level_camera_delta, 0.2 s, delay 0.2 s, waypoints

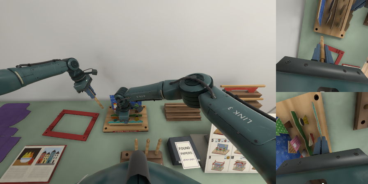R -71 542 356, 0 100 0, 3 0 -100, 2. L -273 437 468, 26 97 1, 3 0 -100, 13. Base. Head 0 41. Camera 626, 0 66 75, 100 0 0

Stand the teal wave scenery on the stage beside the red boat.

R500522510500500500498 L500499500500500500487 B500500500
